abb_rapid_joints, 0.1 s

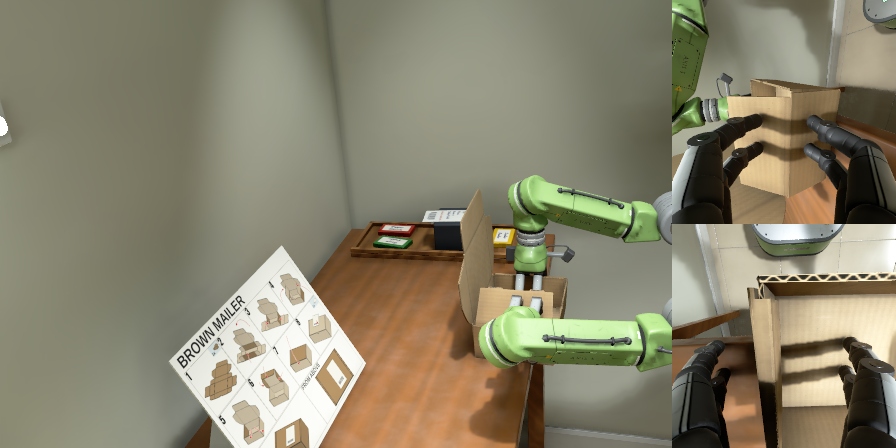R joints -12 1 57 51 55 -140 -23, 538 -98 788, 1 2 -100, 3 100 2, 126, tips 19 -74 146, 18 74 147, -18 74 147, -18 -74 147. L joints 19 3 51 45 124 -146 -33, 522 125 859, -2 -90 -44, 3 44 -90, 49, tips 19 33 146, 18 -32 146, -18 -32 147, -18 33 146. Torso joints 611. Base. Camera 374 1415 1638, 34 -86 -38, -94 -32 -12
T_ROB_R: MoveAbsJ [-11.6,1.3,56.9,51.4,55.0,-139.9,-22.6], vmax, fine, tool0;
T_ROB_R: g_MoveTo 126.1;
T_ROB_R: Set_thumb [18.6,-74.0,146.2];
T_ROB_R: Set_index [18.4,73.9,146.6];
T_ROB_R: Set_middle [-18.4,73.8,146.7];
T_ROB_R: Set_ring [-18.4,-74.3,146.8];
T_ROB_L: MoveAbsJ [18.8,2.6,51.1,45.0,124.0,-146.0,-33.5], vmax, fine, tool0;
T_ROB_L: g_MoveTo 48.6;
T_ROB_L: Set_thumb [18.5,32.8,146.5];
T_ROB_L: Set_index [18.4,-31.8,145.9];
T_ROB_L: Set_middle [-18.4,-32.3,146.5];
T_ROB_L: Set_ring [-18.4,32.5,146.4];
Set_torso [611.2];
Set_base [0.0,0.0,0.0];

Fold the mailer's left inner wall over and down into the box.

T_ROB_R: MoveAbsJ [-12.1,1.6,55.3,51.3,53.2,-138.9,-22.8], vmax, fine, tool0;
T_ROB_R: g_MoveTo 116.7;
T_ROB_R: Set_thumb [18.2,-71.3,147.6];
T_ROB_R: Set_index [18.4,69.6,149.0];
T_ROB_R: Set_middle [-18.4,69.4,148.5];
T_ROB_R: Set_ring [-18.4,-72.3,147.3];
T_ROB_L: MoveAbsJ [15.9,-0.2,54.2,50.6,115.9,-145.5,-31.3], vmax, fine, tool0;
T_ROB_L: g_MoveTo 49.8;
T_ROB_L: Set_thumb [18.5,32.9,146.5];
T_ROB_L: Set_index [18.4,-33.3,146.2];
T_ROB_L: Set_middle [-18.4,-31.4,146.6];
T_ROB_L: Set_ring [-18.4,33.1,146.3];
Set_base [0.1,-0.1,0.0];
